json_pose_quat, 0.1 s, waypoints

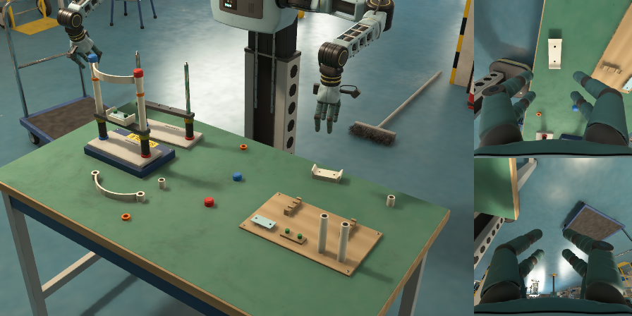R 432 -496 908, -37 -10 -92, 29 -96 -1, 29, tips 18 -23 131, 19 23 131, -19 23 131, -19 -22 131. L 366 510 936, 1 0 -100, 96 27 1, 58, tips 19 37 131, 19 -37 131, -19 -37 131, -19 38 131. Base. Camera 1811 1226 1787, -69 -50 -52, -59 81 0
{"right": {"position": [0.432, -0.496, 0.908], "rotation": [0.024, 0.970, 0.144, -0.194], "gripper": 0.029, "thumb": [0.018, -0.023, 0.131], "index": [0.019, 0.023, 0.131], "middle": [-0.019, 0.023, 0.131], "ring": [-0.019, -0.022, 0.131]}, "left": {"position": [0.366, 0.510, 0.936], "rotation": [0.003, 0.605, 0.796, 0.001], "gripper": 0.058, "thumb": [0.019, 0.037, 0.131], "index": [0.019, -0.037, 0.131], "middle": [-0.019, -0.037, 0.131], "ring": [-0.019, 0.038, 0.131]}, "base": [0.000, 0.000, 0.000]}

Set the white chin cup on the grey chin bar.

{"right": {"position": [0.433, -0.495, 0.908], "rotation": [0.026, 0.971, 0.141, -0.193], "gripper": 0.030, "ring": [-0.019, -0.022, 0.130]}, "left": {"position": [0.368, 0.511, 0.934], "rotation": [0.003, 0.605, 0.796, -0.001], "gripper": 0.059, "thumb": [0.019, 0.038, 0.130], "ring": [-0.019, 0.037, 0.131]}}
